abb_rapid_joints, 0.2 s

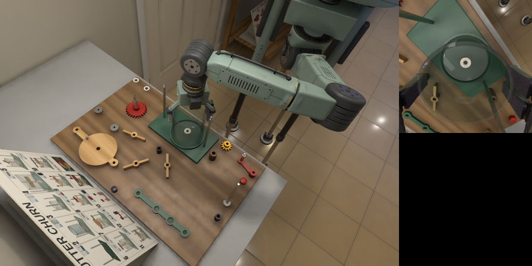R joints -21 110 80 109 -111 -93 -123, 588 -269 126, 0 0 -100, -54 84 0, 109. Torso joints 618. Base. Camera 1068 -128 807, -54 -11 -84, -36 93 11
MoveAbsJ [-21.3,109.6,80.1,108.9,-111.4,-92.5,-122.7], vmax, fine, tool0;
g_MoveTo 109.1;
Set_torso [618.2];
Set_base [0.0,0.0,0.0];

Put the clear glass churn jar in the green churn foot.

MoveAbsJ [-21.2,109.3,80.4,109.1,-111.1,-92.3,-122.8], vmax, fine, tool0;
g_MoveTo 99.4;
